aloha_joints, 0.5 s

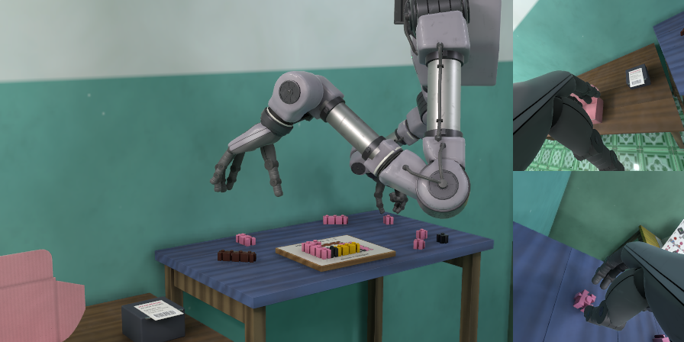R joints -15 45 61 26 -81 138, 129 -712 49, 0 0 -100, -88 -48 0, 35, tips 15 22 124, 23 71 125, 5 72 125, -11 40 66, -27 38 59. L joints -7 23 140 26 -91 2, 393 287 310, 2 2 -100, -95 32 -1, 96, tips 15 12 123, 26 -105 124, 5 -106 125, -16 -106 122, -40 -102 103. Torso joints 728. Base. Camera 114 1762 611, 18 -97 -18, -98 -18 -1
[-0.130, 0.401, 2.449, 0.454, -1.585, 0.040, 1.00, 0.015, 0.012, 0.123, 0.026, -0.105, 0.124, 0.005, -0.106, 0.125, -0.016, -0.106, 0.122, -0.040, -0.102, 0.103, -0.259, 0.783, 1.059, 0.457, -1.420, 2.407, 0.36, 0.015, 0.022, 0.124, 0.023, 0.071, 0.125, 0.005, 0.072, 0.125, -0.011, 0.040, 0.066, -0.027, 0.038, 0.059, 0.728, 0.000, 0.000, 0.000]

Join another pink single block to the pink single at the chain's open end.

[-0.130, 0.401, 2.449, 0.454, -1.585, 0.040, 1.00, 0.015, 0.012, 0.123, 0.026, -0.105, 0.124, 0.005, -0.106, 0.125, -0.016, -0.106, 0.122, -0.040, -0.102, 0.103, -0.190, 0.736, 0.950, 0.395, -1.371, 2.368, 0.36, 0.015, 0.022, 0.124, 0.023, 0.071, 0.125, 0.005, 0.072, 0.125, -0.011, 0.040, 0.066, -0.027, 0.038, 0.059, 0.728, 0.000, 0.000, 0.000]
